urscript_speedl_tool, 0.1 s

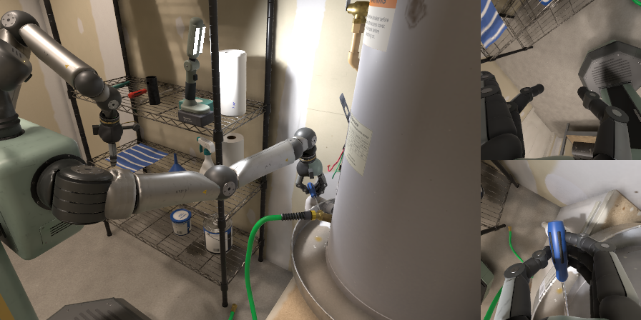R 274 671 989, 24 97 11, 97 -23 -5, 19, tips 0 -21 145, 23 14 145, 0 16 146, -23 14 146. L -458 515 980, -22 95 21, 37 28 -89, 55, tips 0 37 145, 23 -101 131, 0 -35 146, -23 -101 131. Camera 1355, 0 48 88, 100 0 0

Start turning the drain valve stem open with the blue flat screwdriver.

speedl(in_tool([0.009, 0.000, 0.002, -0.30, 0.03, -0.05]), a=5) # right
rq_move(248) # right
set_thumb([0.000, 0.000, 0.000]) # right
set_index([0.000, 0.000, 0.000]) # right
set_middle([0.000, 0.000, 0.000]) # right
set_ring([0.000, 0.000, 0.000]) # right
speedl(in_tool([0.000, 0.000, 0.000, 0.00, 0.00, 0.00]), a=5) # left
rq_move(144) # left
set_thumb([0.000, 0.000, 0.000]) # left
set_index([0.000, 0.000, 0.000]) # left
set_middle([0.000, 0.000, 0.000]) # left
set_ring([0.000, 0.000, 0.000]) # left
